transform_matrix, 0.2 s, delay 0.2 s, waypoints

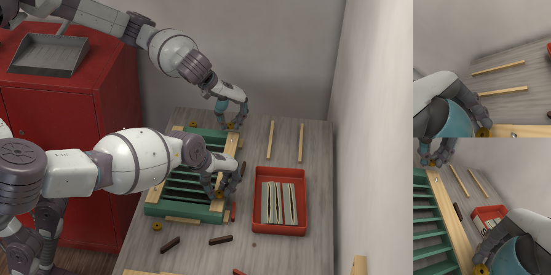R 746 -63 71, 0 -1 -100, 72 69 0, 17, tips 22 37 153, 34 74 154, 9 75 154. L 717 237 85, 0 -1 -100, -83 -55 1, 17, tips 21 -35 154, 34 -72 155, 9 -74 154. Base. Camera 986 -1156 1167, -19 76 -63, 97 24 -1
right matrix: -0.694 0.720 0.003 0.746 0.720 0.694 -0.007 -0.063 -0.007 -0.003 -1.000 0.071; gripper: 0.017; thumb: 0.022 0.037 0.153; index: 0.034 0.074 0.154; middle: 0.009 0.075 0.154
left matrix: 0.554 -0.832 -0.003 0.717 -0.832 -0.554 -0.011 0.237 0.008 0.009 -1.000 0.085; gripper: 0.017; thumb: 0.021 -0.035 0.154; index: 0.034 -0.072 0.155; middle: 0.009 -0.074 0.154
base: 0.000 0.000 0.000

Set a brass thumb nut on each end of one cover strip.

right matrix: -0.692 0.722 0.006 0.746 0.722 0.692 -0.002 -0.063 -0.005 0.003 -1.000 0.070; gripper: 0.002; thumb: 0.023 0.048 0.150; index: 0.033 0.069 0.153; middle: 0.009 0.070 0.152
left matrix: 0.687 -0.726 -0.006 0.727 -0.726 -0.687 -0.002 0.210 -0.003 0.006 -1.000 0.083; gripper: 0.002; thumb: 0.023 -0.052 0.150; index: 0.032 -0.064 0.152; middle: 0.009 -0.067 0.151
